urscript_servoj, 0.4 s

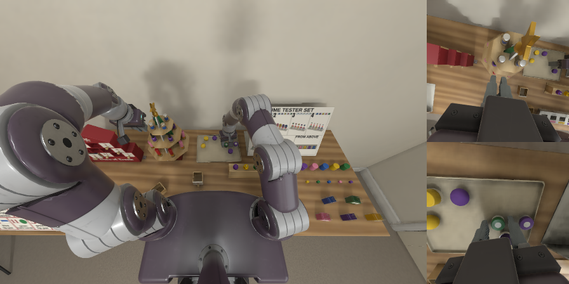R joints -14 47 24 79 0 29 -1, 490 -83 30, 0 0 -100, 26 -97 0, 43. L joints 23 -9 11 121 12 40 -30, 377 289 332, 33 0 -94, 0 -100 0, 10. Torso joints 724. Base. Head 0 57. Camera 13 1 787, 54 0 -84, 0 -100 0
servoj([-0.2403, 0.8251, 0.4214, 1.3831, 0.0079, 0.5117, -0.0260]) # right
rq_move(138) # right
servoj([0.3942, -0.1587, 0.1932, 2.1121, 0.2051, 0.6903, -0.5271]) # left
rq_move(228) # left
set_torso([0.724])
set_base([0.000, 0.000, 0.0000])
set_head([-0.0013, 0.9941])

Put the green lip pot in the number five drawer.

servoj([-0.2410, 0.8248, 0.4226, 1.3839, 0.0080, 0.5089, -0.0256]) # right
rq_move(247) # right
